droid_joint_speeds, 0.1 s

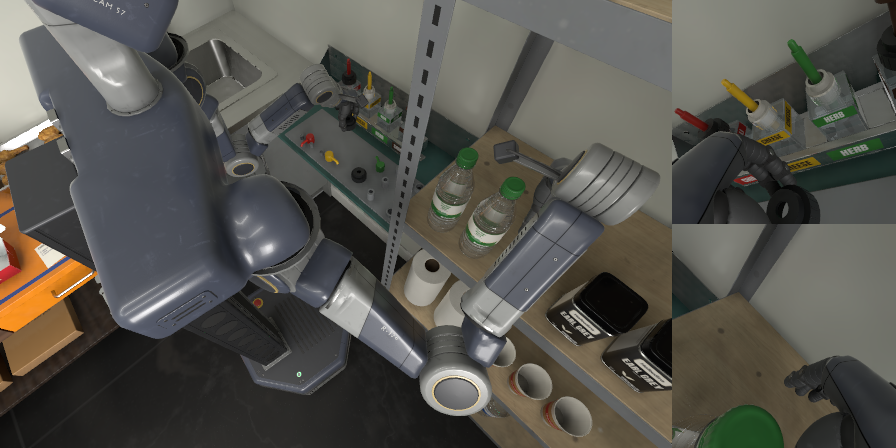R joints 63 69 -42 94 70 -99 -7, 493 -356 1230, 0 0 -100, 94 34 0, 96, tips 15 -12 123, 21 106 124, 4 106 125, -13 107 122, -28 104 102. L joints 23 18 -39 110 -15 -96 41, 478 195 1020, 1 0 -100, -88 -48 -1, 39, tips 15 -17 124, 24 -72 126, 6 -71 125, -10 -41 56, -22 -41 51. Torso joints 716. Base. Camera 59 -432 1744, 23 43 -87, 82 -57 -7

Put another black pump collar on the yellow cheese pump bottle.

[0.01, 0.00, 0.00, 0.01, 0.01, -0.01, 0.00, 0.00, 0.000, 0.000, 0.000, 0.000, 0.000, 0.000, 0.000, 0.000, 0.000, 0.000, 0.000, 0.000, 0.000, 0.000, 0.000, -0.46, 1.03, 0.35, -0.59, -0.01, -0.84, 0.72, 0.75, 0.000, -0.011, 0.000, -0.002, 0.016, -0.009, 0.003, 0.018, 0.001, 0.000, 0.000, 0.000, 0.000, 0.000, 0.000, 0.000, 0.000, 0.000, 0.00]
